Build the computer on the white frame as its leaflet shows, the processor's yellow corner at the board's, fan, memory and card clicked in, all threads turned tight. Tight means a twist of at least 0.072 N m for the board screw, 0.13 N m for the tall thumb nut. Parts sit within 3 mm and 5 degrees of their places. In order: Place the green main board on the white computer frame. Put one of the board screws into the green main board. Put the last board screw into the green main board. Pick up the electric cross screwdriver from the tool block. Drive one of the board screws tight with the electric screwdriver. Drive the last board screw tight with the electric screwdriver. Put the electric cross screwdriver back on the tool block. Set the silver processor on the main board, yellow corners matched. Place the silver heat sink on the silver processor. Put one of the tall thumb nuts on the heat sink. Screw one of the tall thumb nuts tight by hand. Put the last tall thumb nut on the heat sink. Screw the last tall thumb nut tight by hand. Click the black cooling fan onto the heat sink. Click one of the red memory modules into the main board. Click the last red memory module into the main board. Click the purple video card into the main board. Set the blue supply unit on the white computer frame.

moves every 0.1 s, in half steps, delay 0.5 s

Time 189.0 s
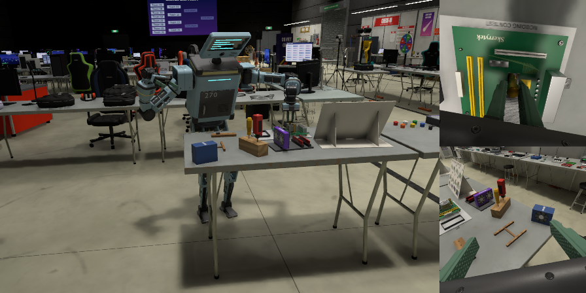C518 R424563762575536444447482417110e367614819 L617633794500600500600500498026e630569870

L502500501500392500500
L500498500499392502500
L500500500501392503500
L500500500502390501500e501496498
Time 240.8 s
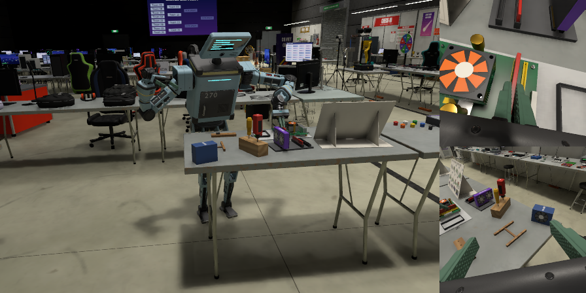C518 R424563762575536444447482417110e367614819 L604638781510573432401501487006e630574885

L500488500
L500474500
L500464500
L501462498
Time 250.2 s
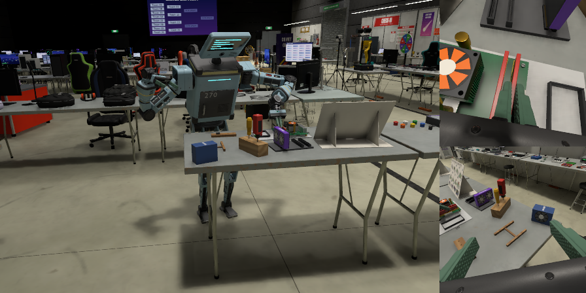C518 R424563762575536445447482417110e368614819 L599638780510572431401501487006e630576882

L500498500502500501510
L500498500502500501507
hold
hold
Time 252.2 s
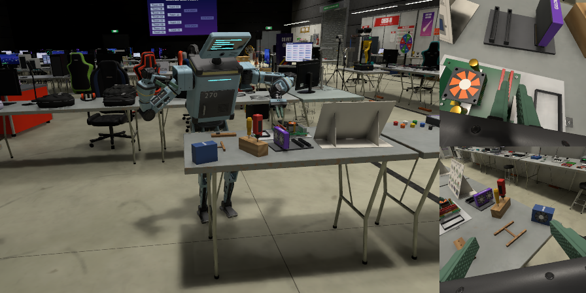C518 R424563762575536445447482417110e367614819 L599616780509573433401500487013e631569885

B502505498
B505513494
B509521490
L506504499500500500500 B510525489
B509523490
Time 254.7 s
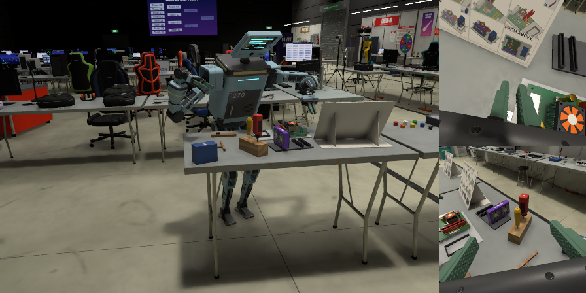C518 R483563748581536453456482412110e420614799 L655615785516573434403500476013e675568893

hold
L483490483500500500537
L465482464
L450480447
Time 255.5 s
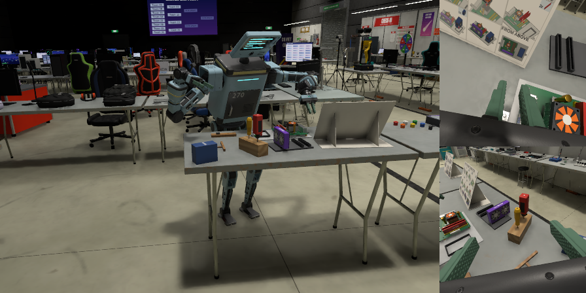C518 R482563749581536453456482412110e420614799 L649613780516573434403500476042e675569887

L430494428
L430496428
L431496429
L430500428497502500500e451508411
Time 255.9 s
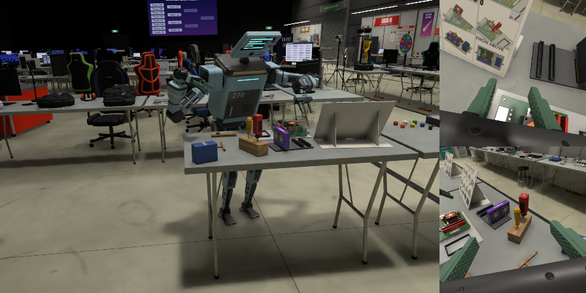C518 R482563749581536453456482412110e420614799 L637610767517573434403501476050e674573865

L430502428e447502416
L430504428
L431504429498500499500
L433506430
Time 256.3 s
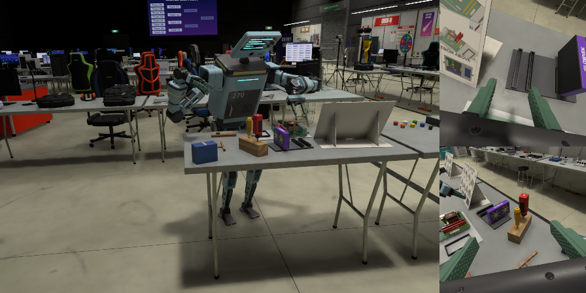C518 R482563749581536453456482412110e420614799 L620609749516572433403500476050e666575843

L435510431497500500500
L439512438
L448514447e443500456
L457516458
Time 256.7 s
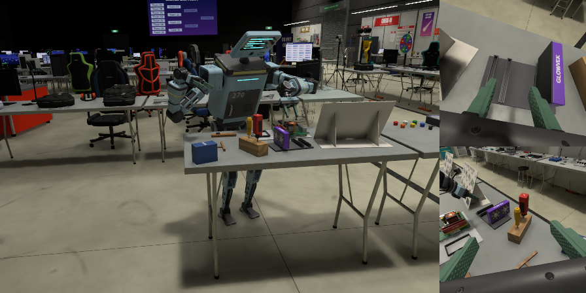C518 R482563749581536453456482412110e420614799 L606610734516572432403500477050e653576825

L470516468
L484510482
hold
hold
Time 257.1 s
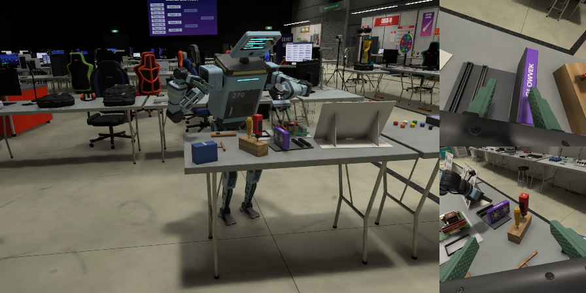C518 R482563748581536453456482412110e420614799 L592613720517571432403500477050e639577812

hold
L498516499
L495530496
L495540496
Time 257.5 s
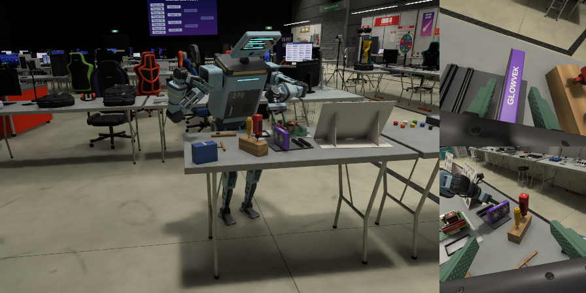C518 R482563748581536453456482412110e420614799 L589614716516571431403500477050e634578809

L499542494
L501542496
L501538496
L501532496
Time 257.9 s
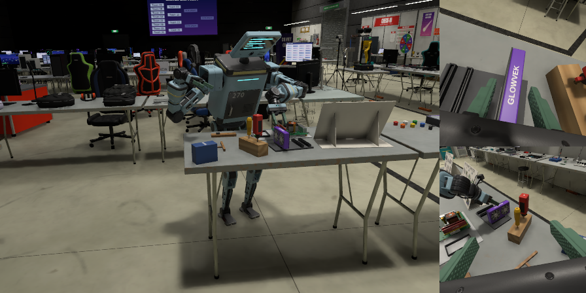C518 R482563749581536453456482412110e420614799 L588618716516571431403500477050e633580809

L500524497
hold
L500504500
hold
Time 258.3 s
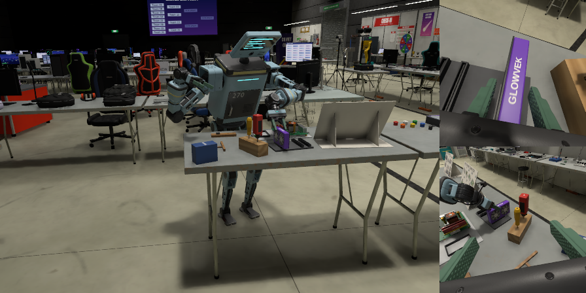C518 R482563749581536453456482412110e420614799 L589627715517571431403500477050e632584810

hold
hold
hold
L500500500500500500460
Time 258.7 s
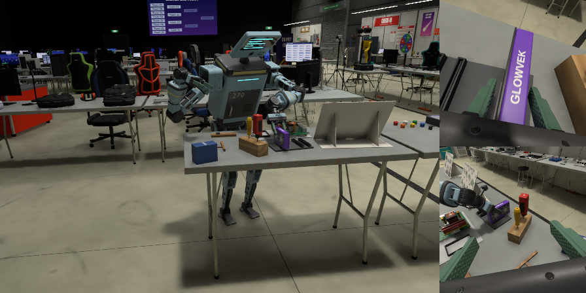C518 R482563749581536453456482412110e420614799 L589630714516571431403500477050e631586810

L500500500500500500460
L500500500500500500460
L500500500500498500468
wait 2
L500496500
L500490500
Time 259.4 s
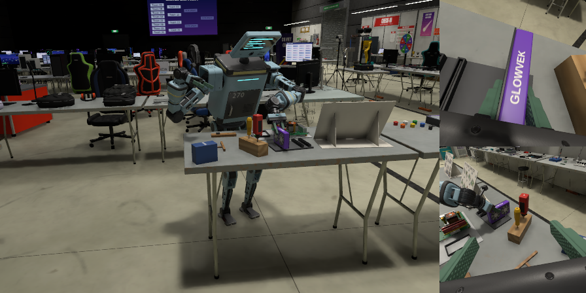C518 R482563749581536453456482412110e420614799 L589630714517571431403500477032e631586810

L500482500
L500474500
L500468500
L500462500
L500454500498504499500e510472498
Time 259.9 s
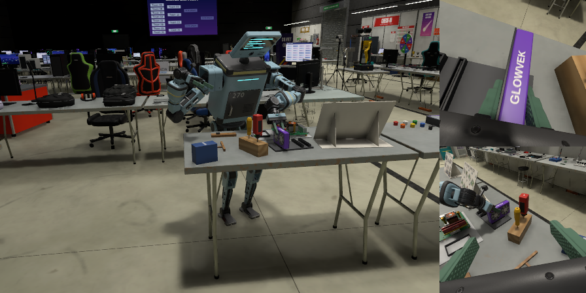C518 R482563748581536453456482412110e420614799 L589630715517571432403500476032e631586810

L499448502498508499500e516468500
L498446509497516500500e525472507
L497452516499528502500e537478517
L498458524498534499500e547480525
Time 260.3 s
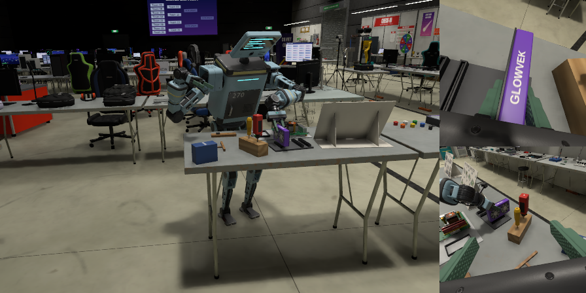C518 R482563748581536453456482412110e420614799 L589624714517571432403500476032e631583809

L499468533498536499500e549484529
L498472537500538500500
L500474541500538500500
L501480547498538499500
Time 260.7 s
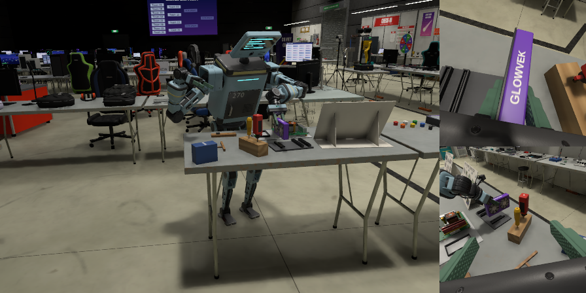C518 R482563748581536453456482412110e420614799 L588614716510571430401500485032e637577811

L501482550497536500500
L503484554499536502500
L505484558500538500500
L506486559500538500500
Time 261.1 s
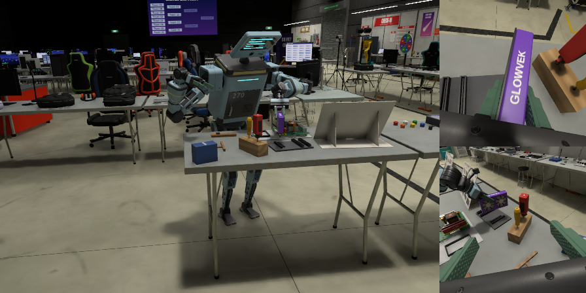C518 R482563748581536453456482412110e420614799 L588606724488571431402500517032e647574818

L506488562500538500500
L507490568500538500500
L507490570499536502500
L510492573500536500500
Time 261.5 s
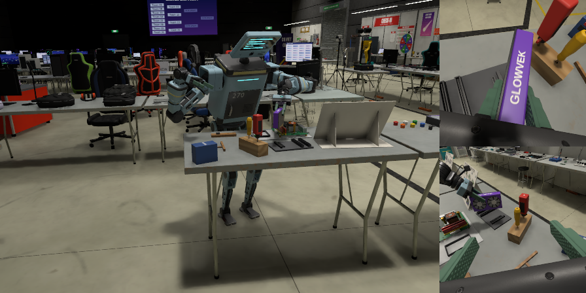C518 R482563748581536453456482412110e420614799 L588603736469571437410500544032e657572828

L514494575500538500500e527498550
L513496580500538500500e526500554
L516498582500538500500e523506554
L518500586500538500500e520504555
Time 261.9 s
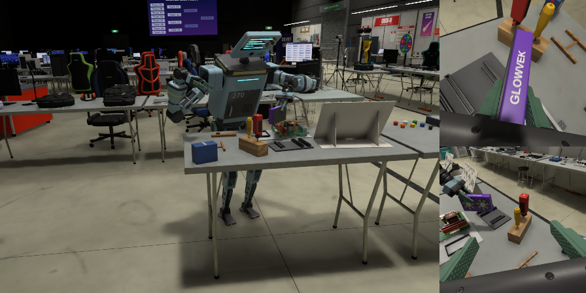C518 R482563748581536453456482412110e420614799 L590601750452571448427500568032e664572838

L521504592502538501500
L524506597502536501500
L528510602500536500500
L534514605500532500500
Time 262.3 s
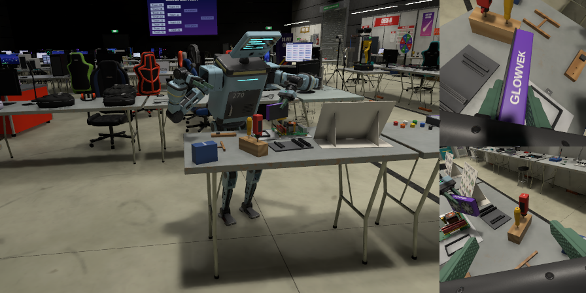C518 R482563748581536453456482412110e420614799 L592600767440571463449501586032e670572850

L539520601502526501500
L547532592502518501500
L552546576
L552556547
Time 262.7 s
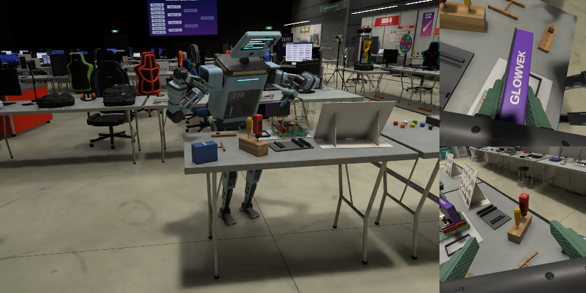C518 R482563748581536453456482412110e420614799 L598601788432571481475501597032e674573864

L541560516
L529558496
L516548490
L506530492e499506492
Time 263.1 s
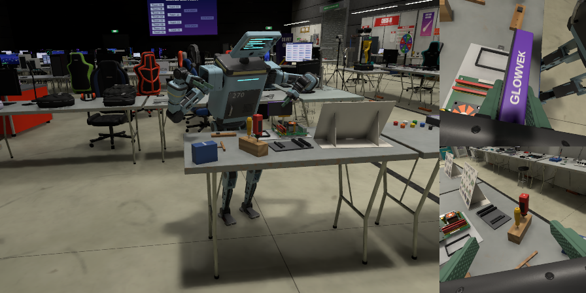C518 R482563749581536453456482412110e420614799 L607608807430571490488501599032e675573884

L503510497e501498496
Le500498497
hold
hold
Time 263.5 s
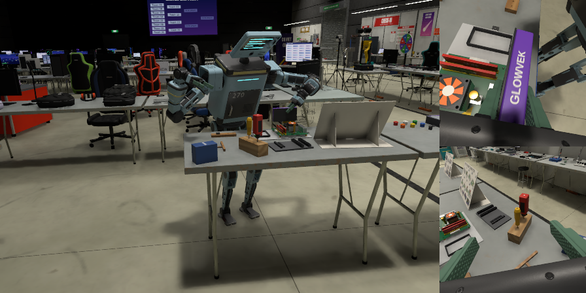C518 R482563748581536453456482412110e420614799 L614620809430571491488500599032e675576888

L497502500
L497506500502498501500
L498508499
L500506500
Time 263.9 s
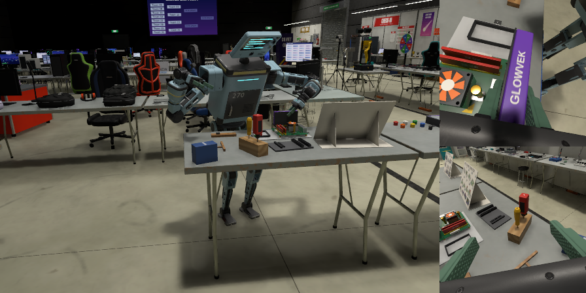C518 R482563749581536453456482412110e420614799 L614622808430571491488501599032e675575887

L500506500499500502500
L500506500
L500506500
L497506500
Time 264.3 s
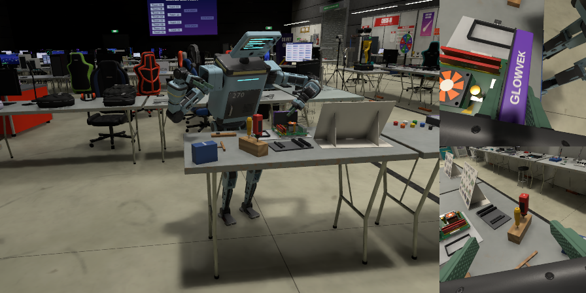C518 R482563749581536453456482412110e420614799 L614623808430571491487500599032e675576887

L499506502
L500504500
L504502501
L507504501
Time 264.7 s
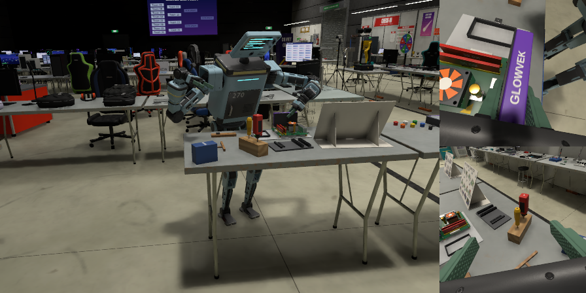C518 R482563749581536453456482412110e420614799 L614625808430571491487500599032e674577887

hold
hold
L504508501
L503512500
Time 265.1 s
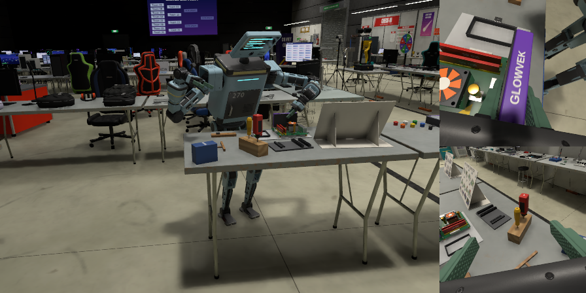C518 R482563749581536453456482412110e420614799 L614626808430571491487500599032e674577887

L503516500
L504518501
L504522501
L504524501
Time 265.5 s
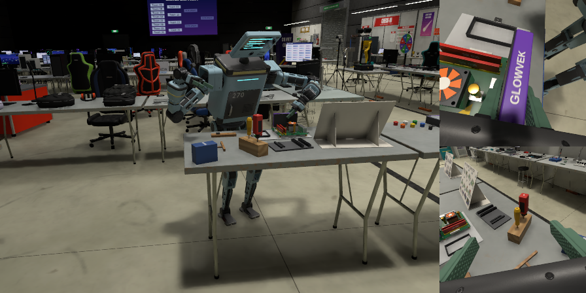C518 R482563749581536453456482412110e420614799 L614626808430570491487500599032e674577887

hold
hold
L504518501
L504510501
L504502501
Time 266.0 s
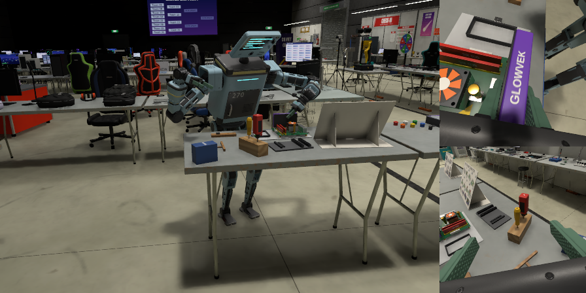C518 R482563749581536453456482412110e420614799 L614626808430571491487500599032e674577886

L504496501
L504494501
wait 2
R500500500500500500474 L504496501500500500514
hold
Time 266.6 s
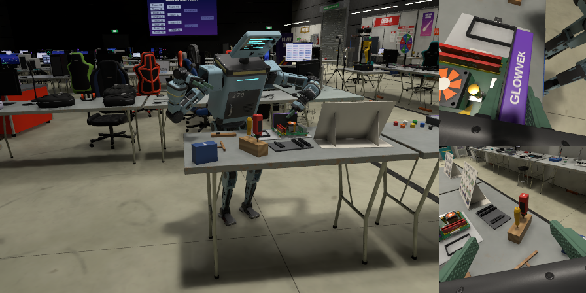C518 R482563748581536453456482412110e420614799 L614626808430571491487500599032e674577887

hold
hold
R500504497 L500498500
R504518480 L499488502
R507536457 L499474502
